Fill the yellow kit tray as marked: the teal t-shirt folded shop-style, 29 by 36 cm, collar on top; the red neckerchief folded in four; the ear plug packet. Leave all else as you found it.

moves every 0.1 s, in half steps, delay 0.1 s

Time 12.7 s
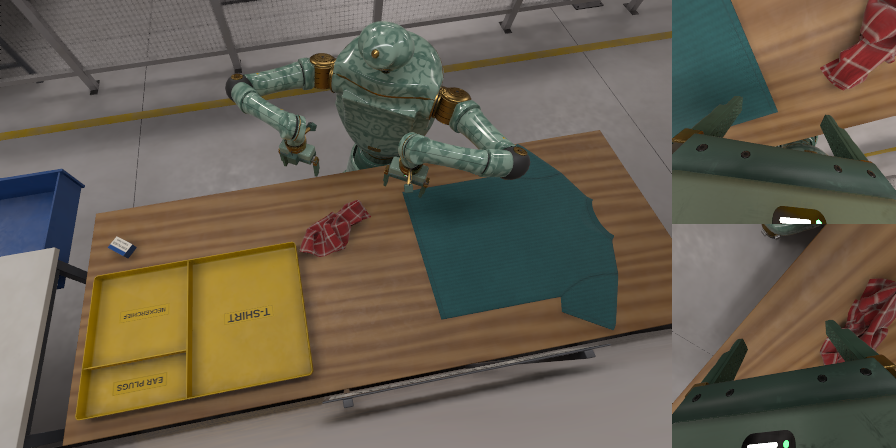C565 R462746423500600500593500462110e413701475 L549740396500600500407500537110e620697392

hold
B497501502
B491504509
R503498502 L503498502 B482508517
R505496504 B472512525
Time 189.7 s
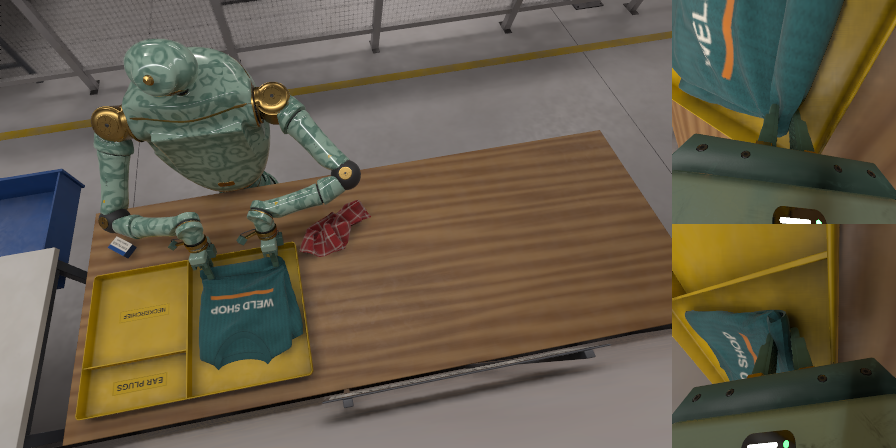C565 R383777335508590457484544588015e309741373 L440777345508590457484544589015e502711394

R499500509522500504500 L499500509522500504500
R499500509521500505503 L497500508522500504503
R499502509521500505500 L497500508520500503500
R500500507520500503503 L498500506519502504503
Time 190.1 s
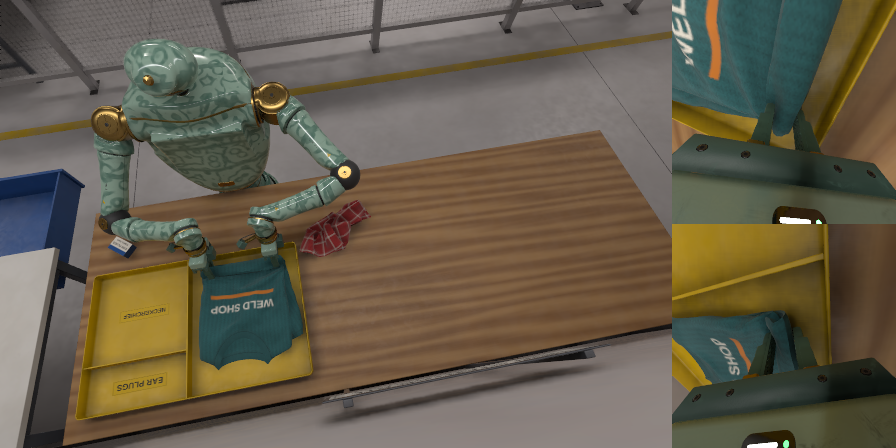C565 R383778337505596472483528594026e312739370 L439777347505596472483528594026e501709392

R498498506520500503500 L500500507521502505500
R498500506521500505503 L500498507522500504503
R500498507521500505500 L498498506520500503500
R499498509520500503500 L498498506519500504500
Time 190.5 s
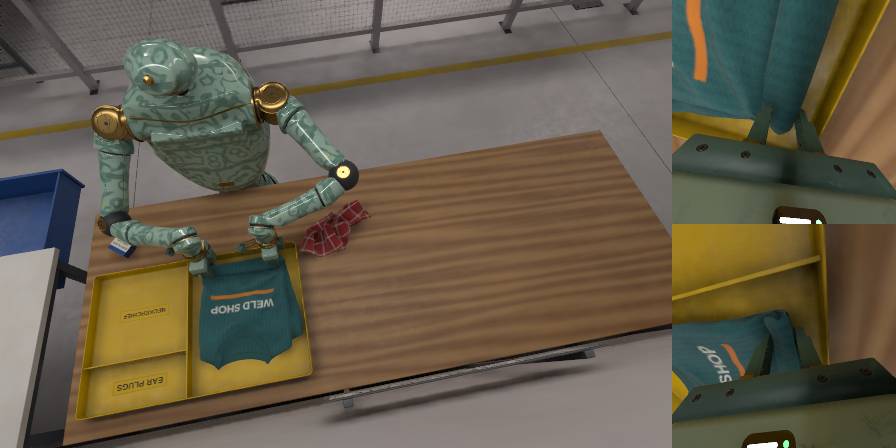C565 R383778338502599488482512598032e314736367 L439777348502599488483512598032e499707390

R498496506516500502500 L498496506518500503500
R499492504513500502503 L498492506513500502503
R499482504508500503500 L499484504509500501500
R499474504504500501500 L500474503504500501500
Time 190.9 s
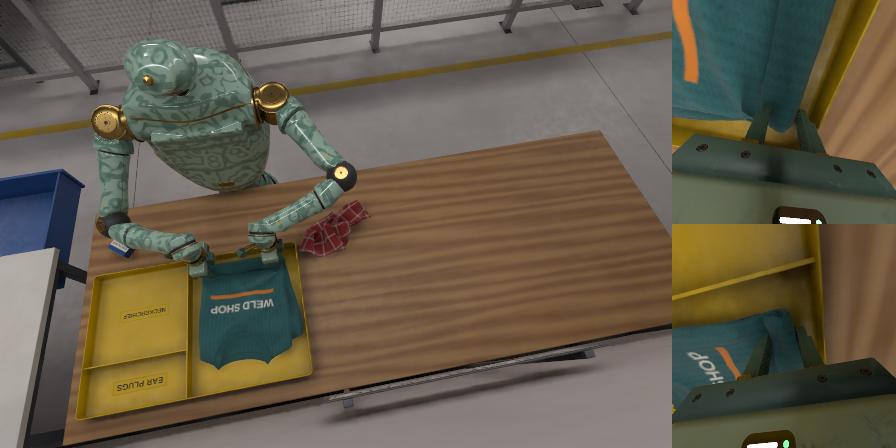C565 R382776339500600498482502598035e316732365 L439776349500600498483502598035e498705389

R498468503504500501500 L500468503503500500500
R499466502 L500466503
R500462500 L500464500
R500460500 L501462498
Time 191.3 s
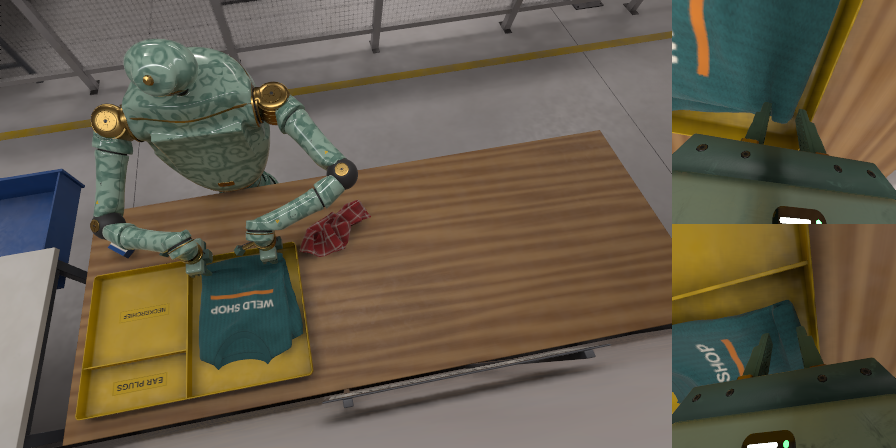C565 R382768339500600500482500598035e315727361 L439768349500600500482501598035e499701388

R500466497 L501466498
R500476497 L500474500
R500488500
L500496500
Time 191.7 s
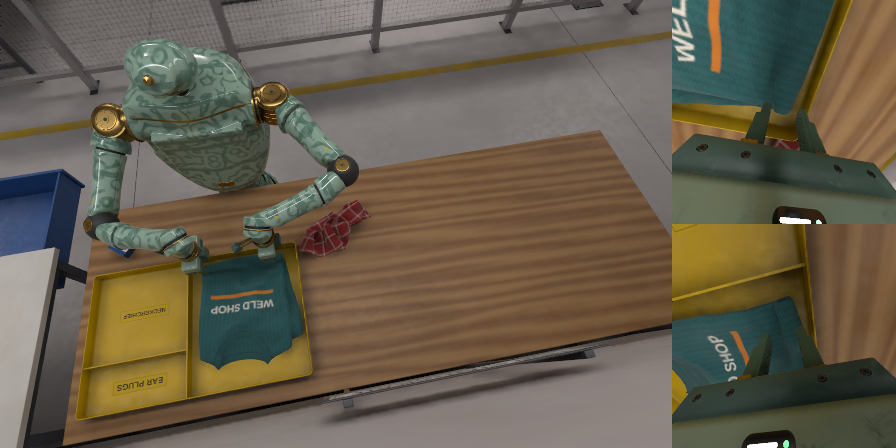C565 R382763339500600500482500598035e315722359 L439763349500600499482501598035e499698388

hold
hold
B502501501
B506503504
B511507507
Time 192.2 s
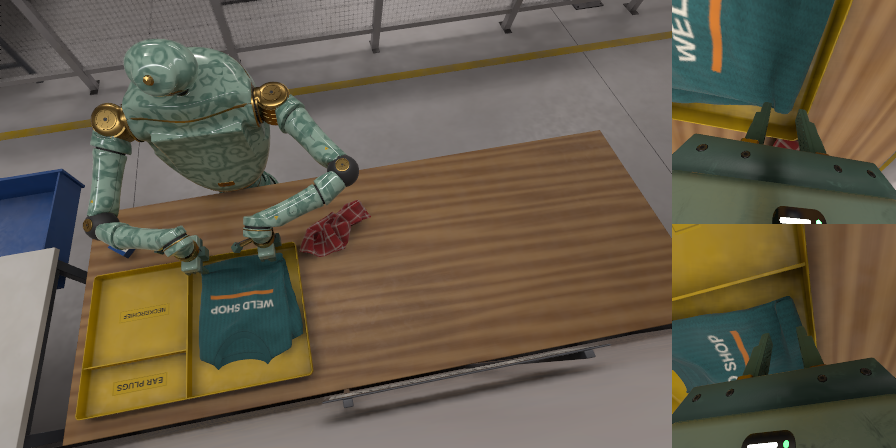C565 R383763338500600500482500598035e316722358 L440763349500600499482501598035e500697388

L501500498502500501500 B515509509
B515510509
B513508508
B508505505
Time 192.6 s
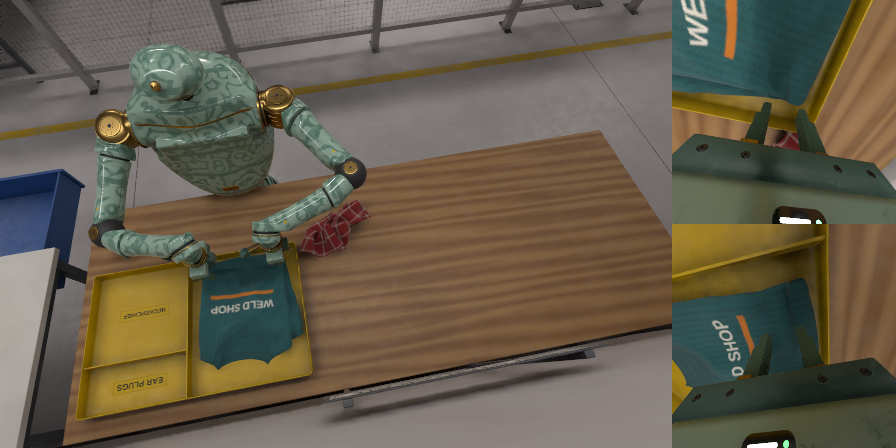C565 R391763332500600500480500598035e324722350 L448763344500600500480500598035e507698385

hold
hold
R498494493497494500500 L497494490497508498500
R497490480494486501500 L497490478495514496500
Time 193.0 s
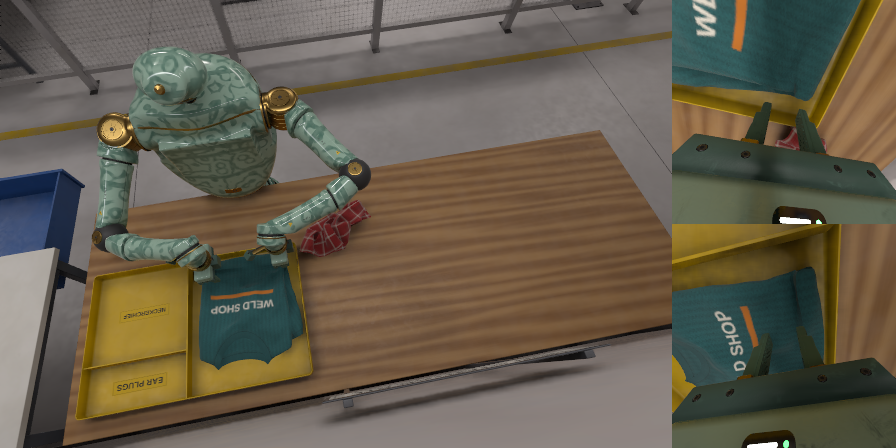C565 R392763331500600500478500598035e325722349 L449762343500600500480500598035e507697384

R494488471492480501500 L496488468494520495500
R490486466489476502500 L496488462491526496500
R492486464489476502500 L495488459489528495500
R493488465489476502500 L495488459490528493500
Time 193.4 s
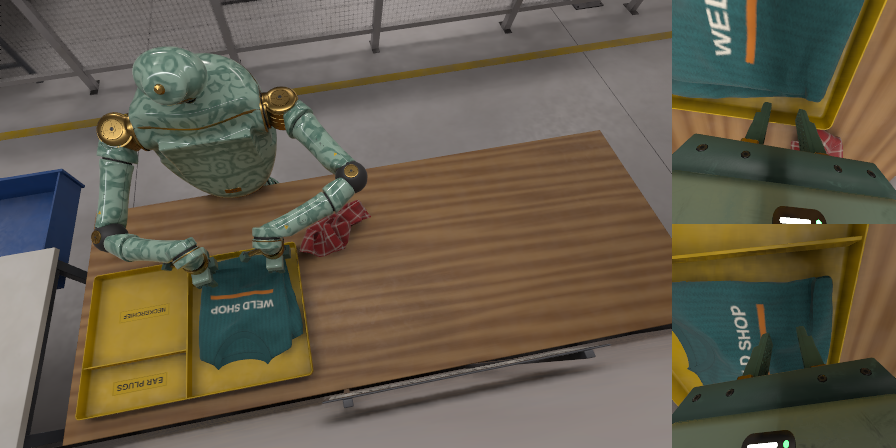C565 R391760324499600493463506593035e325722349 L448760336503600494497506600035e504697381

R494490464488476503500 L496488458490528493500
R494490464488476503497 L495490459489528495497
R495490466489474502500 L497492460489526495500
R495492466489474502500e504518508 L497492460489526495500
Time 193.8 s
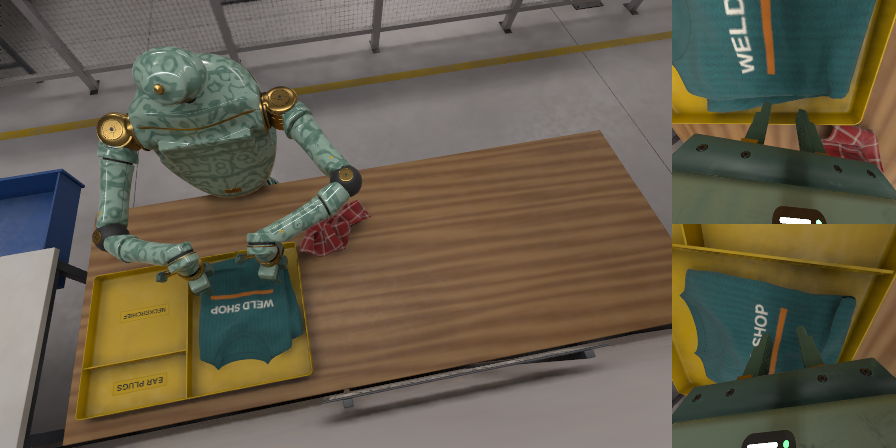C565 R390758316500599485446513583032e325723350 L447758326506599486519512597032e500698379

R496494465489476502500 L497494460489528495500
R498494466487476501500 L498496462489528495500
R498496466487474501500 L498496462489526495500
R496496465488474503500 L497496463489526495500
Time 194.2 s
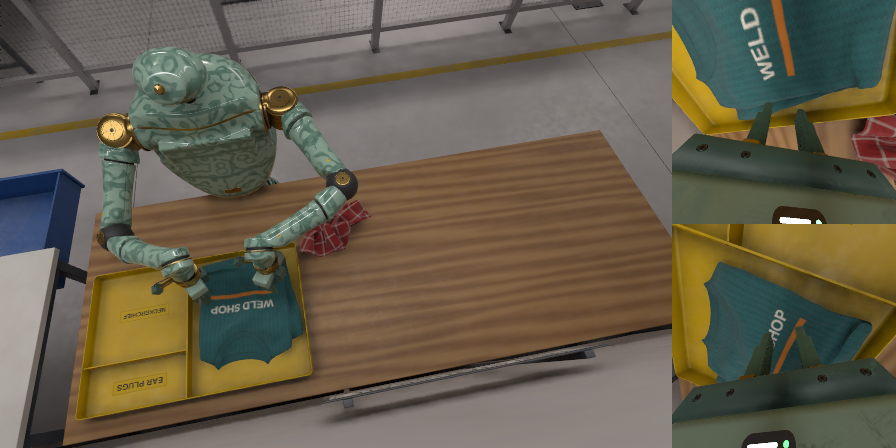C565 R389757309502597477431518570032e326726351 L447757317506597478539518590032e497700377

R498496466488476503500 L498496462490528493500
R499496467489476502500 L500496463490528493500
R496498468488476503500 L499498464489526492500
R496498468487476508500 L502500464489524487500
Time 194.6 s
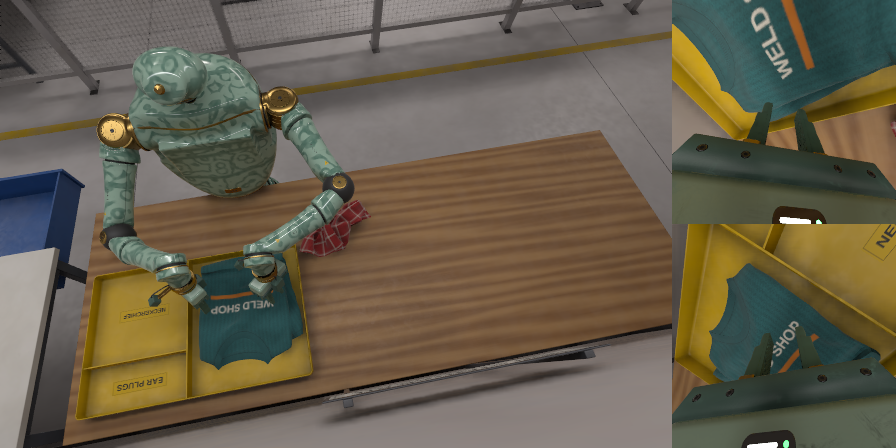C565 R388757301505595470418521554032e327728352 L447756309506595470558521578032e495702376

R496500468486476509500 L503502465491524486500
R499502467486474509500 L503502465492524487500
R499504467487474511500 L502504464492524487500
R499504467486476512500 L502506464491524486500
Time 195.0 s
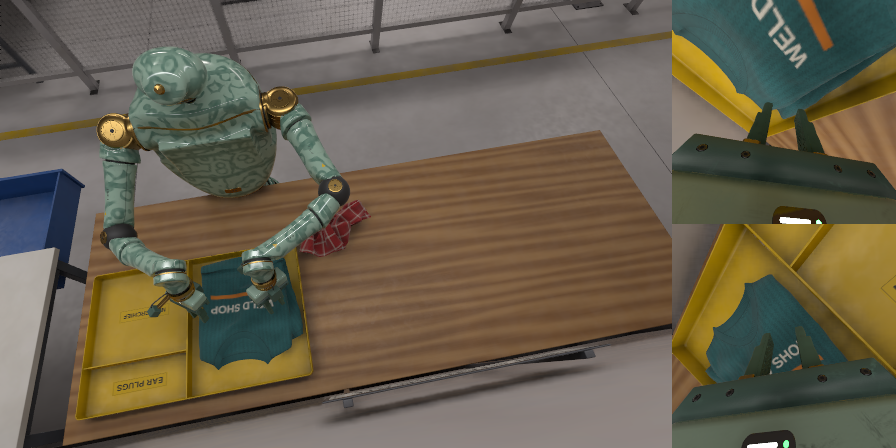C565 R388757293505592462408519535032e327727352 L447757301509592463574519565032e491704374

R498506469485476511500 L503506465491524486500
R498508469486476509500 L502508467489524487500
R498510469486476509500 L502510467489524487500
R498512469486476509500 L502512467491526486500
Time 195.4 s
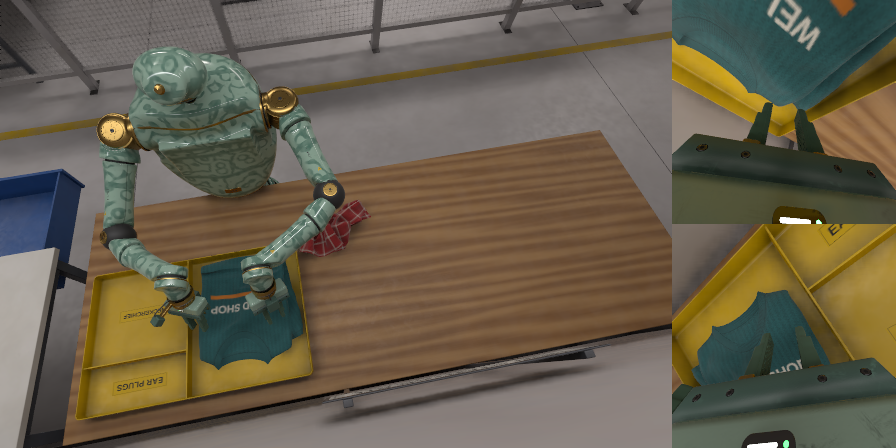C565 R387759286505589454402514515032e327727351 L448759293511589455586514548032e488706372

R498514469487476511500 L502512467491526486500
R501514468487476511500 L502514467491524486500
R502514470486476509500 L505514466491524486500
R501514471486476509500 L504514468489524487500
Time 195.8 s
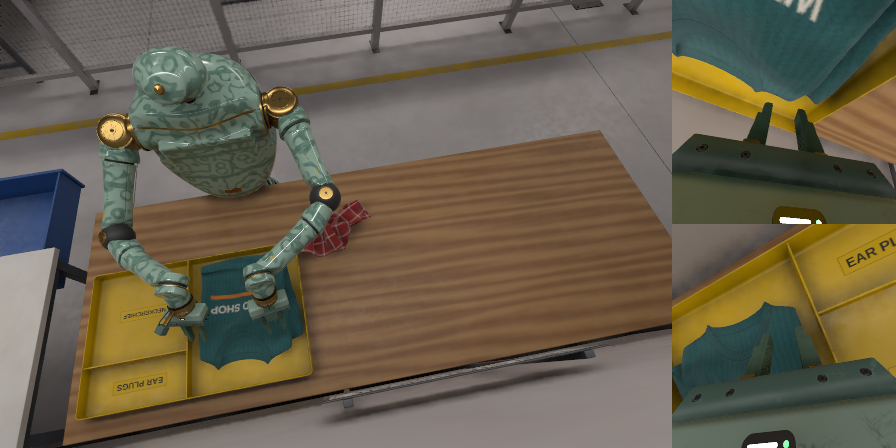C565 R387763279508584447400506496032e326726351 L448763285511584448595506530032e485708371

R499512477490480507500 L502512477493518490500
R501508486494488505500 L502508487495512494500
R500502493496494502500 L500504493495506496500
L501500498
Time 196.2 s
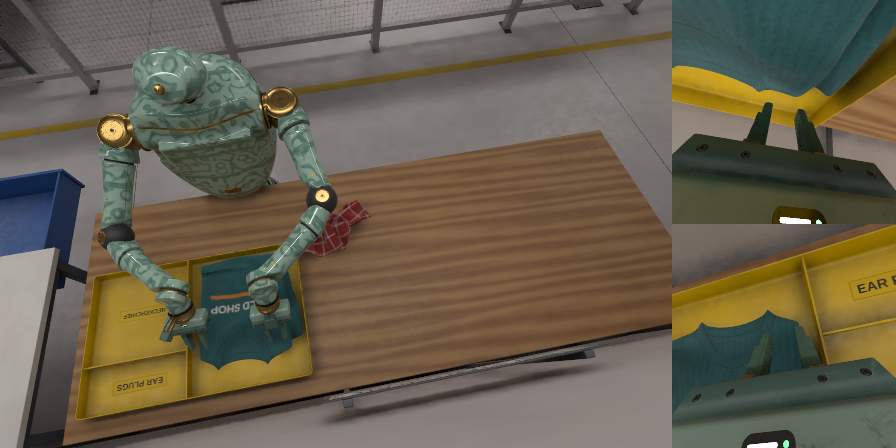C565 R387765274510581443402500483032e326726351 L449765280510581442598500518032e484709371

L499498502500500500500
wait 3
L500498500
R502498501
L502498501
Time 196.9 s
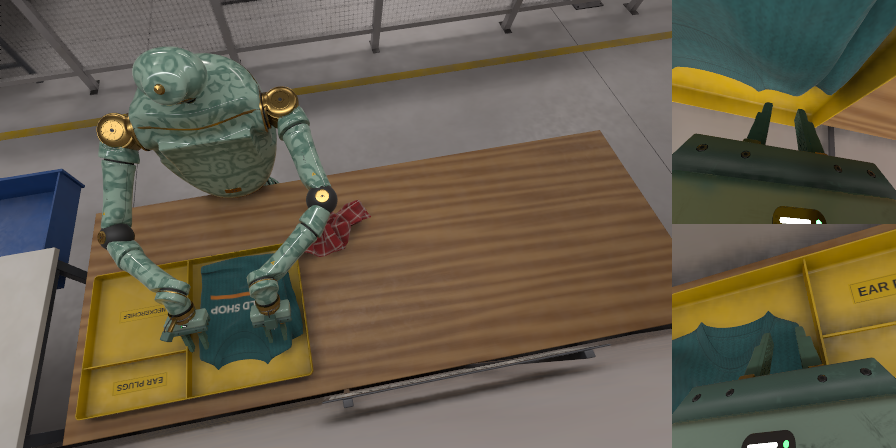C565 R387765274511581442402500482032e326726351 L449765280510581442598500517032e483709371

hold
hold
hold
R499508494500500500497 L502508494500500500497
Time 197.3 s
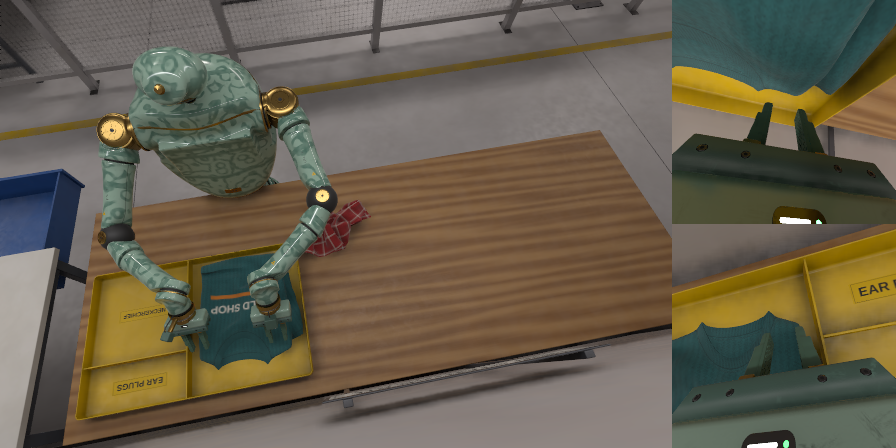C565 R388765274511581442402500482032e326726351 L449765280510581442598500517032e484709371

R499516487500500500495 L508518486
R499524482 L509524481
R497526480500500500494 L510526480500500500492
R498526486 L506526485
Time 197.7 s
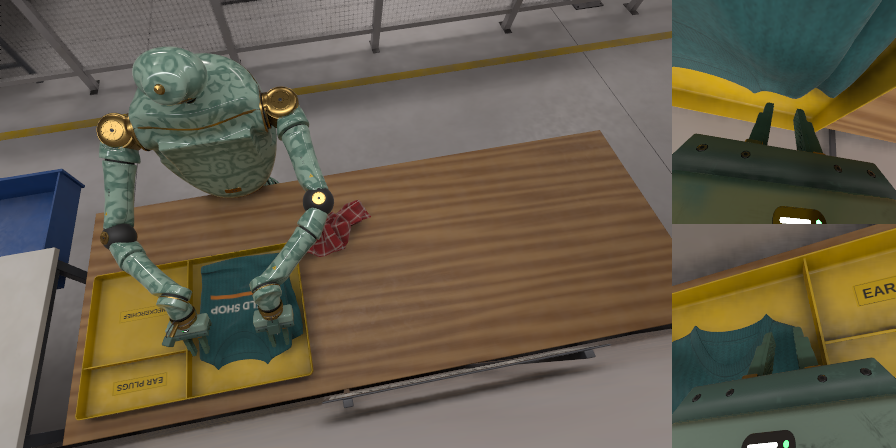C565 R387771270511581443402500482021e329726351 L451770276510581442598500517021e479711370

R500524490500500500488 L505524489500500500489
R500524493 L503524492
R501522496497500500492 L502524494498500499490
R501518498 L500520497
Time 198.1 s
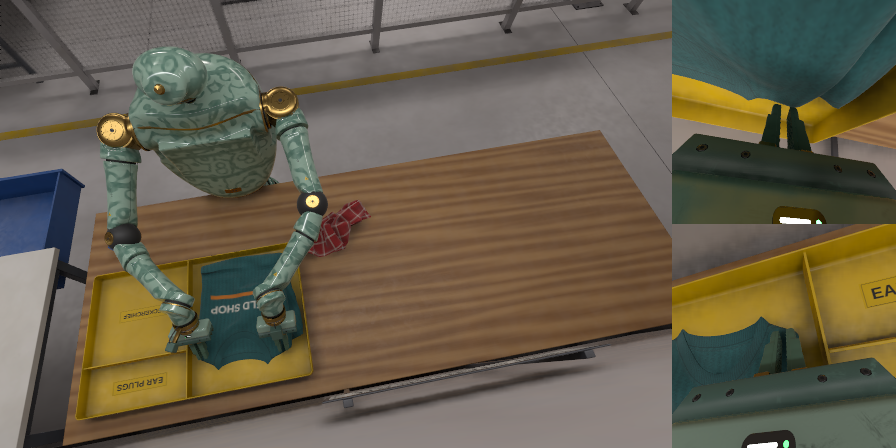C565 R387776268511581442402500482000e331727351 L452776274510581442599500517000e475714370

R500516500500500500500 L501514498
R502512501 L500510500
R500508500 L500508500
R499504502 L499504502
